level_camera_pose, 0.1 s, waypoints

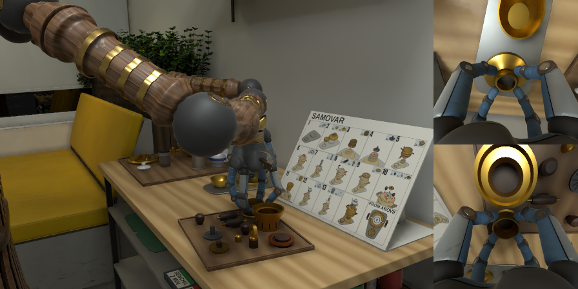R 88 414 1064, 0 100 0, -89 0 46, 52, tips 0 -35 178, 36 1 178, 0 36 178, -36 1 178. L 111 406 1372, 1 100 2, -99 0 13, 56, tips 0 38 177, 38 0 177, 0 -38 177, -39 0 178. Base. Camera 451, -1 22 98, 100 4 0
R522603516500600500411500546052t500500500i500500500m500500500r500500500 L528601593501600502401500513056t500500500i500500500m500500500r500500500 B500500500

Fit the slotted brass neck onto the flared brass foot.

R522602516500600500412500547037t500514494i481500491m501478490r520501491 L528600593501600502401500513066t500506500i506500500m500492500r493500500 B499499500
